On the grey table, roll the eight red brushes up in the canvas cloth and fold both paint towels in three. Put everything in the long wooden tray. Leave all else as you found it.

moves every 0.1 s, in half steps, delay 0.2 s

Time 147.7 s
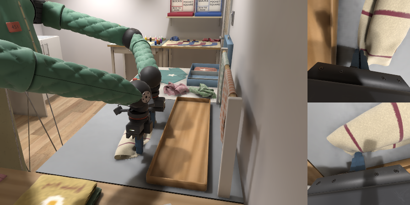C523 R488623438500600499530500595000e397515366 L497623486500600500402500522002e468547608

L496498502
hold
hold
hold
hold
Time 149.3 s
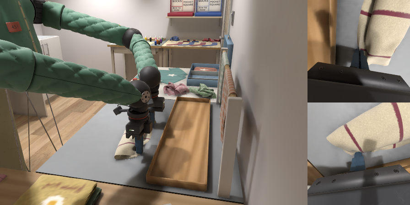C523 R488622438500600500530500595000e397515366 L497622486500600500402500522002e468546608

R510464500 L506478500
R506468500500500500503e516490510 L504478502
R502474502500502500500 L500476502
R500478502500504500503 L498476504
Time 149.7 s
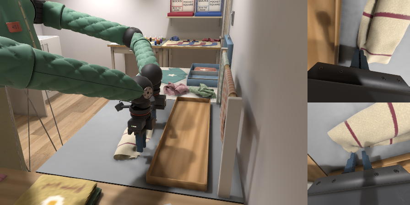C523 R490617437500600500530499595023e397512366 L499619486500600500402500522002e469544608

R498482502498508500500 L496476506
R498480502498512500503 L496474508
R496480502500516500500 L496472508
R496480502500520500503 L496470510
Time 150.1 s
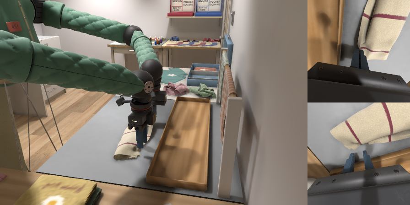C523 R490613437500600500534500594029e396510366 L498615486500600500402500522002e469542609

R496482504500522500500 L496470508
R496482504500524500503 L494472508
R496482504500528500500 L492474508
R494482502500530500500 L488472510
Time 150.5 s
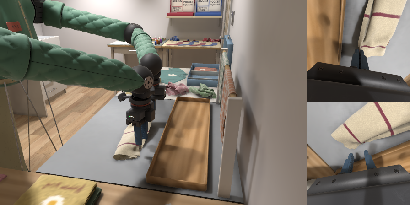C523 R490610438500600500549500587035e395509365 L498609488501600500402500522002e470539611

R494484502500532500500 L482470510
R494484502500534500505 L480470512
R496482504500536500500e510498506 L480472512e502500498
R496482504500538500500e510496506 L482474512e500502502
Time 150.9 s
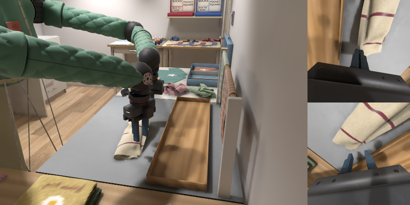C523 R489607438500600500565500576040e394509364 L495604489501600500402501522002e470537614

R496484504500538500500 L486480508e500500498
R494484502500538500504 L490484506
R494486502500538500500
R494486502500538500500 L496496502
